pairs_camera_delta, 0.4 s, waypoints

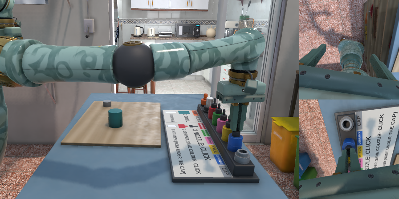R 234 70 691, 0 95 32, -99 4 -12, 7. L -573 -173 1055, -1 96 29, 95 10 -30, 110. Base. Camera 384, 1 -96 -30

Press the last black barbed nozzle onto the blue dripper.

R: position x=+1 y=+10 z=+3 rotation rx=-0.7 ry=-0.6 rz=+1.1 grip=-7 | L: position x=+4 y=+0 z=+0 rotation rx=+0.1 ry=-0.1 rz=+0.2 | base forward=+0 left=+0 turn_left=+0.0
